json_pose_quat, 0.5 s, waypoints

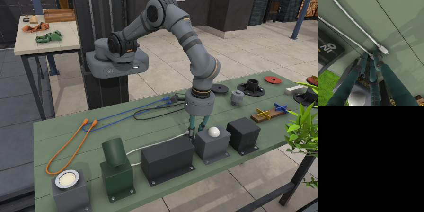R 628 163 833, 0 0 -100, -100 3 0, 22. Base. Camera 1127 -250 1391, -74 38 -55, 44 90 4
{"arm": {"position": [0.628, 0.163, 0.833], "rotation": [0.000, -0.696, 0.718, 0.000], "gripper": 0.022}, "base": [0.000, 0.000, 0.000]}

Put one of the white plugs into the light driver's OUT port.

{"arm": {"rotation": [0.002, -0.695, 0.719, 0.001], "gripper": 0.000}, "base": [0.000, -0.001, 0.000]}
